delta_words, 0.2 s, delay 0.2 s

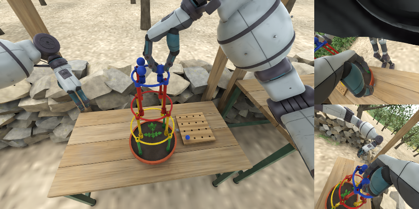R 13 225 407, -1 100 0, -97 -1 25, 19, tips 20 39 153, 34 78 154, 8 79 154. L -368 427 429, 1 100 -2, -77 2 64, 56, tips 22 -19 153, 33 -96 154, 9 -96 154. Head 3 46. Camera 908, 0 72 70, 100 0 0

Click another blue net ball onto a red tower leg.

R up 2 near 1 tipaway 0 open 1t500498500i500501500m500501500 L up 2 away 1 tipaway 0 close 1t500500500i500500500m500500500
